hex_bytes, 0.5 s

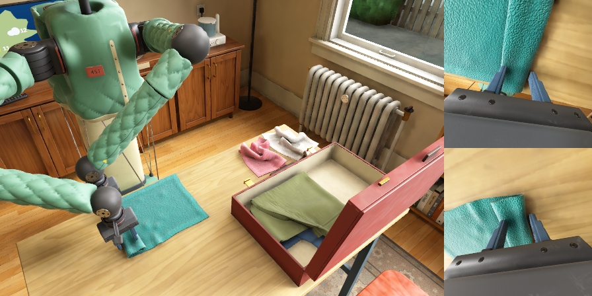R -305 909 634, 9 99 7, -82 11 -56, 46. L -396 910 772, 9 99 6, -82 11 -56, 46. Base. Camera 939, 0 63 78, 100 -1 0

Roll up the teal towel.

7FD80D87880080080094B80180C87B80080080093E800800800
